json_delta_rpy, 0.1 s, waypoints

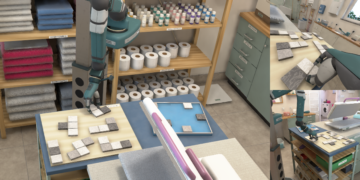R 163 -414 883, 33 -8 -94, -25 -97 0, 25, tips 18 19 124, 16 74 125, 6 44 66. Base. Camera 908 -1768 2099, -30 77 -57, 90 42 10

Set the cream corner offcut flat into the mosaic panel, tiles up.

{"arm": {"position": {"x": 3.0, "y": -4.1, "z": 0.1}, "rotation": {"roll": 1.9, "pitch": 8.3, "yaw": 11.2}, "grip": 0.10, "thumb": {"thumb_x": -0.5, "thumb_y": 29.0, "thumb_z": -8.1}, "index": {"index_x": 3.1, "index_y": -28.1, "index_z": -8.8}, "middle": {"middle_x": 0.0, "middle_y": 0.0, "middle_z": -2.0}}, "base": {"forward": 0.1, "left": 0.0, "turn_left": 0.0}}
